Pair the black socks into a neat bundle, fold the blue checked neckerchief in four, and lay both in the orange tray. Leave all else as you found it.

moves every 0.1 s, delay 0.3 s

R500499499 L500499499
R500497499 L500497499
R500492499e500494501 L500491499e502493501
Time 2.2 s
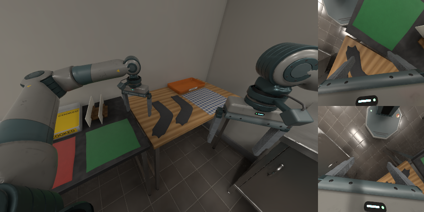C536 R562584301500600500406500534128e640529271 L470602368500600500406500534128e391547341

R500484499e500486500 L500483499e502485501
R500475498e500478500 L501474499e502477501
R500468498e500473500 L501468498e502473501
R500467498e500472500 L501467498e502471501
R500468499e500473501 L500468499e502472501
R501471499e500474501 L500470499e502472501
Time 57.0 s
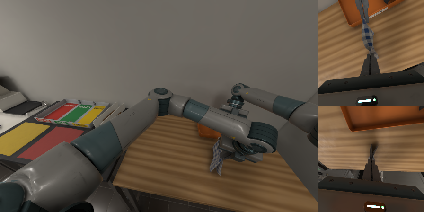C536 R594628348471587459588507453002e624560292 L578630318509595530588507453003e500564340

R521480520507526504500 L496480539504526507500
R522482523508526504500 L498483544505525507500
R521485526510526504500 L501485548506525508500
R521488531511525504500 L504489553508524508500
R521492535512524503500 L507492558509523508500
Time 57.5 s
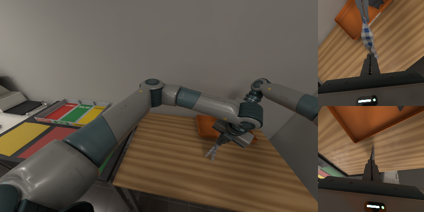C536 R603620355456587479566516427002e632557284 L577622332511595530566516427003e492556345

R520496539514523503500 L510496564511522509500
R520499542515523502500 L511499568512521509500
R520500543516523502500 L513500569513520508500
R520500544516523501500 L513500569514520507500
R520500543516523501500 L514500569515520506500
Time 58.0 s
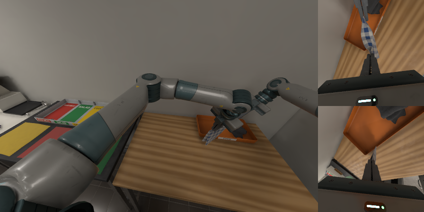C536 R611617368449586507539530413002e638557278 L580618353510593536539530413003e489551346

R519500544515523500500 L513501569515520505500
R519500543515523499500 L513501568515519504500
R519501542515522498500 L513501568515519504500
R519501542515522497500 L513500567515518503500
R518500540515521497500 L513500564515518502500
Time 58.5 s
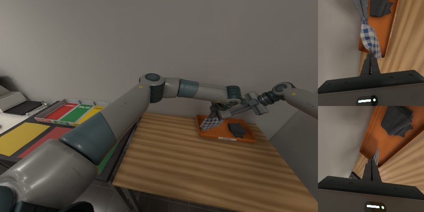C536 R619618384455581538512548413002e642561273 L585619380513586549513547413003e491551345

R516499537513520497500 L511500558514516501500
R513499531511517497500 L509501549512514500500
R508499521508512498500 L506500533509510500500
hold
hold
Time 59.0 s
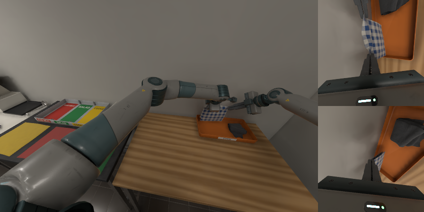C537 R627619400471573562491563423002e643563272 L590620405522577560491562422003e493554344

hold
hold
hold
hold
hold
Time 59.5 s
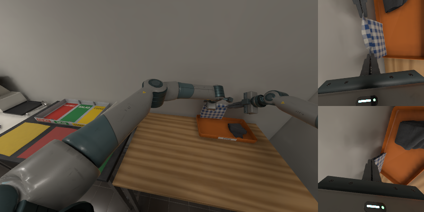C537 R628619404477569568486567427002e642563273 L592620411526574563486567427003e493556344

hold
hold
hold
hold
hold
